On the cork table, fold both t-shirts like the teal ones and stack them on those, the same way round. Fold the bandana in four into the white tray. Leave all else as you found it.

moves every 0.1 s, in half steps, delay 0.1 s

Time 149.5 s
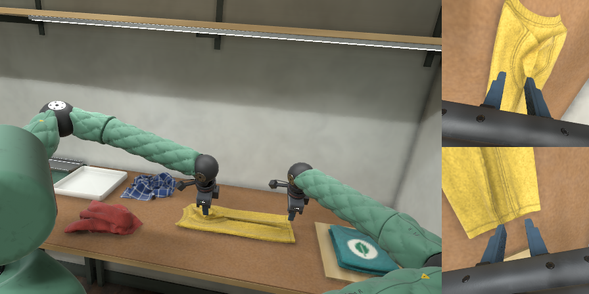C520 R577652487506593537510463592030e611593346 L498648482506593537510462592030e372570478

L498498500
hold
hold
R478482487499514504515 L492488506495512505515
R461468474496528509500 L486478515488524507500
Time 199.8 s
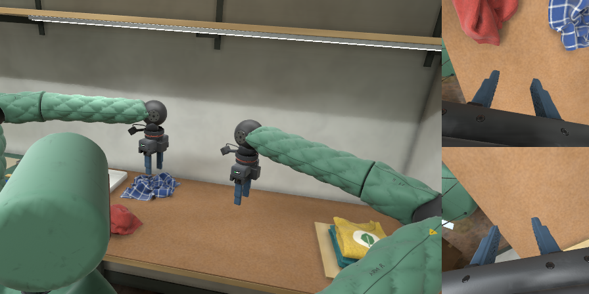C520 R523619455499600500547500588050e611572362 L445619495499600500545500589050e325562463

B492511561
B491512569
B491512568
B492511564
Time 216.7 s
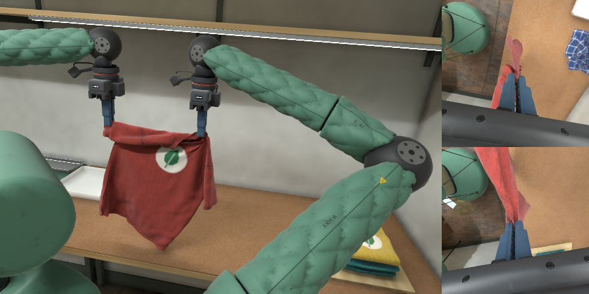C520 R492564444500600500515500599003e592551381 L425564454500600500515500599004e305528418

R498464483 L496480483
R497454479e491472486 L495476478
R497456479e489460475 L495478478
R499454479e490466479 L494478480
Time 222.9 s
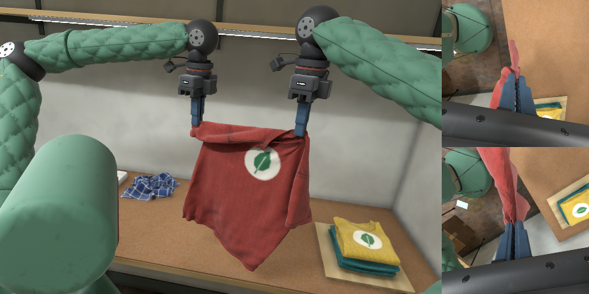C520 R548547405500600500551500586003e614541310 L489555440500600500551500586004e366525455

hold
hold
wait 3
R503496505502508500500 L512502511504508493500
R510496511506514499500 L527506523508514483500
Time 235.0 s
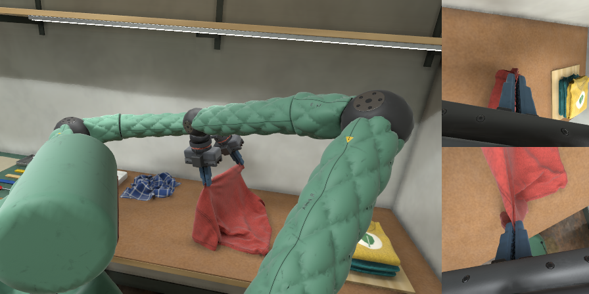C520 R497616467519598505589485457003e571529376 L530622529556581515577455456004e376586489

R456540521497504493500 L462536520508498502500
R456542521497504493500 L462534520508500502500
R458542521497502495500 L462534520507500504500
R458542521497502495500 L462536520507498504500
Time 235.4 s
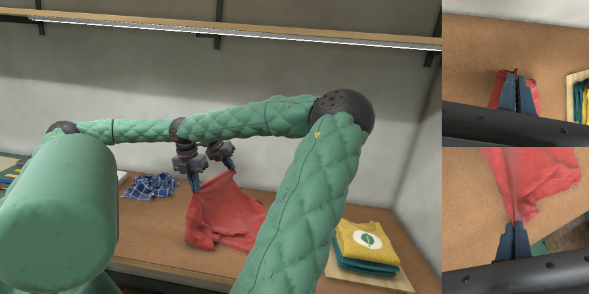C520 R487625473524597503587480456003e560531386 L521630534555581520578459454004e370589489

R458540521497502495500 L462536520507498504500
R456540521497502493500e440532556 L462534520507500504500e480518497
R456542522497502493500e436532555 L462536520508500502500
R456540522497504495500e441536552 L460534519508498502500
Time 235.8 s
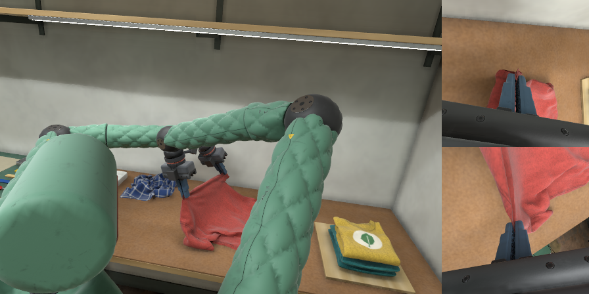C520 R478634478528596499586475455003e549537396 L513638539552582524580463452004e364593488

R456542521497504495500 L460536519509498504500
R458542521497502493500 L462536520507498504500
R458540521497502493500 L464536520507500504500
R458540521497502495500 L462534520507500504500
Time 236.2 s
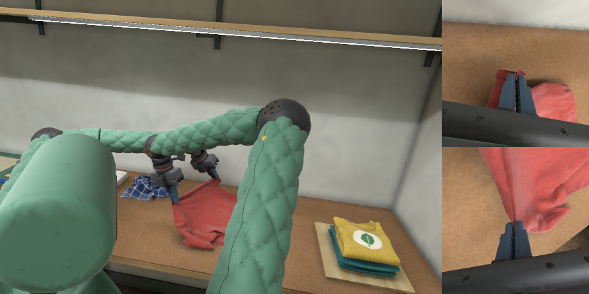C520 R469644483532595496583470454003e537542405 L505647544551581530581467451004e358596487

R459538519499502496500e441544542 L463530518508498502500
R461534516499500494500 L468524515506498501500
R462530512499500494500 L468522513505498503500
R464532512499500494500e460558538 L466524513505498503500e488512497
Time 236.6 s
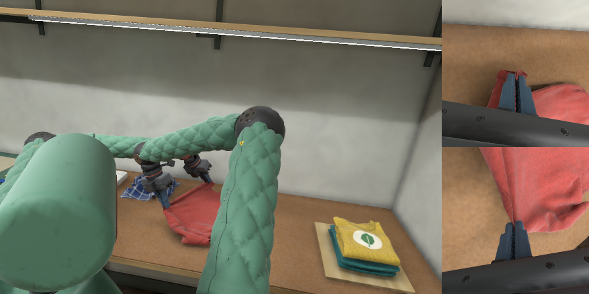C520 R460652488536593494582466453003e526548412 L497654548549580534582471450004e352599485

R466532513501500494500e474572541 L468524513505498503500
R467532511501500494500e480580541 L472522514
R480518508501500496500e483558529 L482514508504498501500
hold
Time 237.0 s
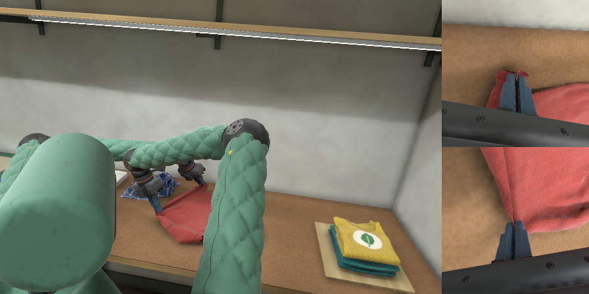C520 R452660491540592494580462453003e521559419 L490660552547580537583474450004e348600484

hold
hold
hold
hold
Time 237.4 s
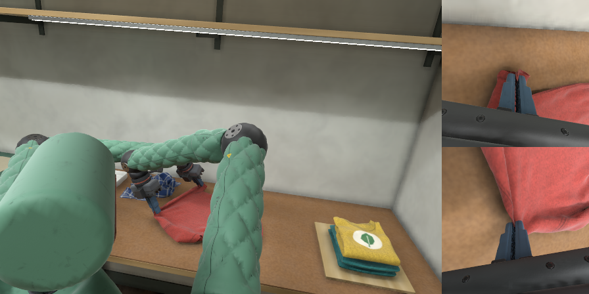C520 R451661491540591494580462454003e520561420 L489660552547580538583475451004e347601484

L502498499
R503496497
hold
hold
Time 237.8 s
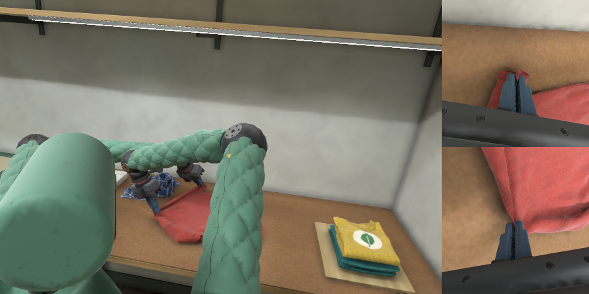C520 R451661492540591494580462454003e520561420 L490661552547580538583475451004e348601484

hold
R501498496500500500532 L500496498500500500531
hold
hold
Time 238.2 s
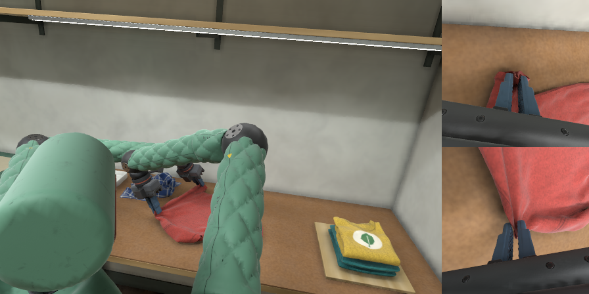C520 R452661491540591494580462454020e520561420 L490660552547580538583475451021e348601484

R500496498
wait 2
R499494498
R492486500 L491486494500500502500
R483476502 L480474489499500504500
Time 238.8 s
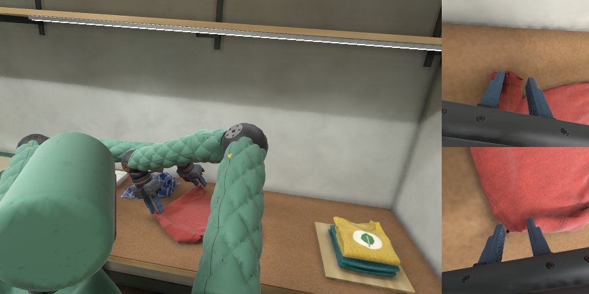C520 R452661491540591494580462454035e520561420 L490660552547580538583475451035e348601484

R477460501500496508500 L475456484496496509500
R478444497498492516500 L476442478492492515500
R497428485499488522500e548490487 L490426471489490520500
R511424472500486525500e567484479 L502424466487490520500
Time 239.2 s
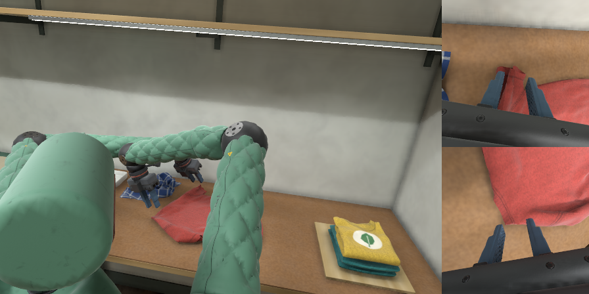C520 R447653492536593495583466456035e521559419 L485653550541584537586478454035e346597483

R514446477500490518500e548494487 L506446475490492514500
hold
hold
hold
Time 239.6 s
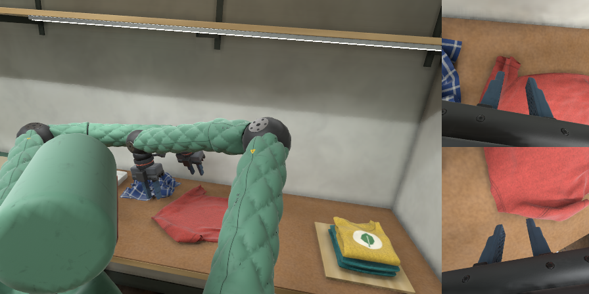C520 R449643488524597497590477462035e532555415 L485643545530589533590485460035e350591483

R532480479501496504510 L522480485493496504510
R568462456500492510500 L546462472488492509500e566472518
R586454448501490515500 L560454465485492513500e578466518
R580458449501488513500 L553456467485490513500e576474516
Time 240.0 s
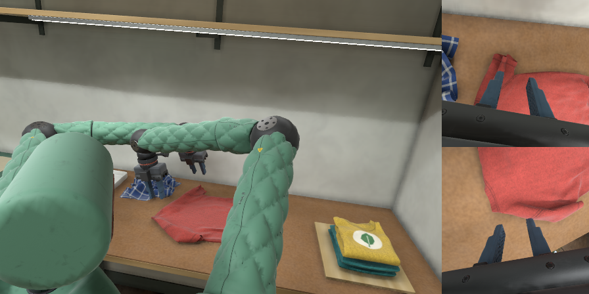C520 R455640485521598497591479465035e541553411 L489640543527592529592485463045e356587485

R573460451500490510500 L546458472483490512500e577478514
R573460451497490512500 L546460472483490510500e581478513
R575458452499490512500 L548458470483490510500e582478511
R579460451499490512500 L551458469483490512500e584480510
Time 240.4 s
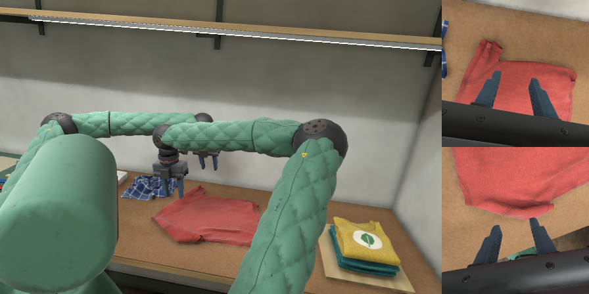C520 R471632475512599499595488472045e562550399 L499632537517597519595489471045e370580487

R582470458500492508500 L555468476488492509500e584488510
R582484468499494506500 L555486484494494507500e576496508
R581492472499496504500 L554494490497494505500e576502508
R581494472500496502500 L553494492497494505500e577502506
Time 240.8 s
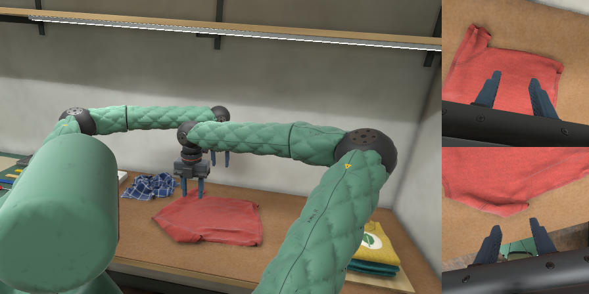C520 R488626466506600500597494478045e581551386 L511626533509599511597494478045e385575488

R583492470500494502500 L556492490495496505500e580500502
R581492470499494504500 L556492489497496505500
R581492472501496504500e559526450 L557490487497496503500
R580492474501496504500e556522447 L556492489497494503500
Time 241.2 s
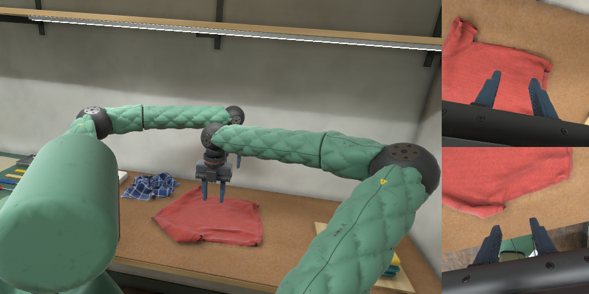C520 R506625461503600499598497482045e595554374 L523625531505600508598497481045e399574488

R580492474 L554492490497494505500
R576492473500496502500 L552492490497496505500
R547496482 L532494493
R518496492
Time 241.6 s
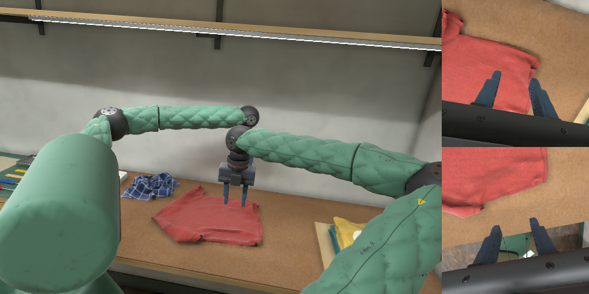C520 R522624455501600500599499485045e606557362 L534624529501600506599500485045e412573487

hold
R494496499500500500500
L499496498
hold
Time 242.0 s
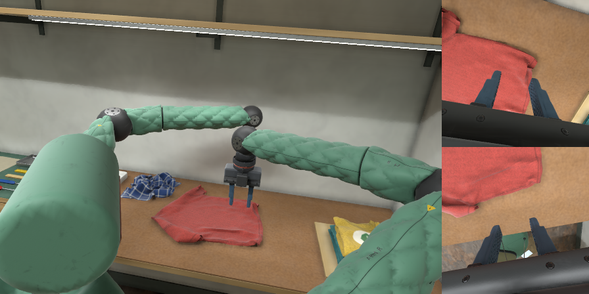C520 R525624455500600500599500485045e607558360 L536624529501600506599500485045e414573486

hold
hold
L499496498
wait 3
R515520506 L512520495498500500500
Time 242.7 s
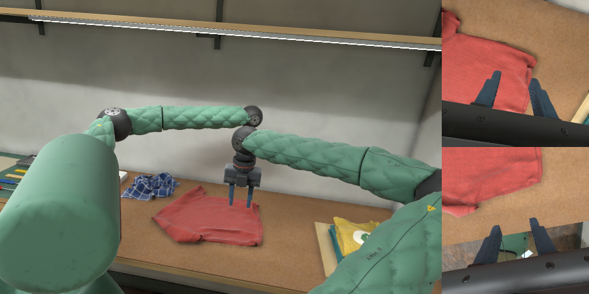C520 R525624455500600500599500485045e607558360 L536624529501600506599500485045e414573486

R530542511e510532509 L523542491e540530505
R540554514e515536508 L531554491498500501500e547534501
R540550514e515538508 L531548491498500501500e547534501
R538550513e514542510 L529550490e547540503
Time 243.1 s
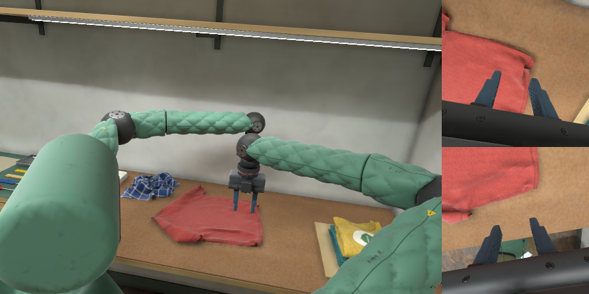C520 R530632457500600500599500485045e609562360 L540631528501600504599500485045e418576487

R536550515e512540511 L529550490498500500500e547542503
R536552515e512540511 L529550490496500499500e547542501
R538552515 L529552492e547544501
R538550513 L529550492498500500500e548542499
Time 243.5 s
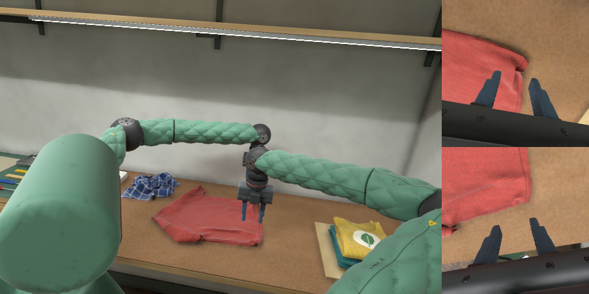C520 R538643460500600500599500486045e612568360 L546643526500600502599500485045e425582487

R532546512 L527546492498500500500e550538497
R519528507 L514528495e537530499
R506508501 L503506497500500500500
R498496500
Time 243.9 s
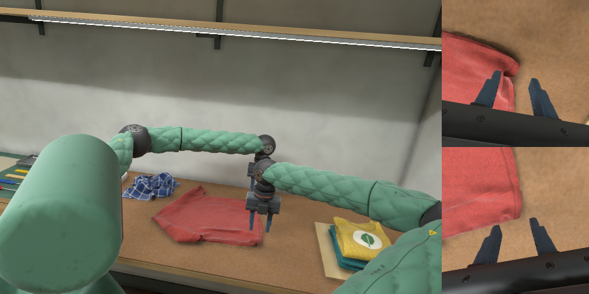C520 R545653463500600500599500486045e615574360 L552653525500600500599500485045e430587487

hold
R498498500
hold
R498498500 L498500500
